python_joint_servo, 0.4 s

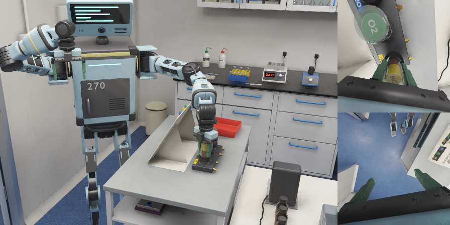R joints 122 38 -73 100 -66 115 -110, 389 -187 432, 0 0 -100, 0 100 0, 110. L joints 103 35 -119 51 -71 71 127, 594 387 81, -1 1 -100, 91 41 0, 39. Torso joints 506. Base. Camera 1934 -202 840, -89 27 -36, 29 96 1
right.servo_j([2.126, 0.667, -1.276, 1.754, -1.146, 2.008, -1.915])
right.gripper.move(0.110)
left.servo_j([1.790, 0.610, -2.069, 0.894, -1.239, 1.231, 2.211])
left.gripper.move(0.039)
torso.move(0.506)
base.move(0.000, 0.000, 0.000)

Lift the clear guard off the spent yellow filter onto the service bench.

left.servo_j([1.808, 0.617, -2.068, 0.908, -1.240, 1.245, 2.218])
left.gripper.move(0.028)
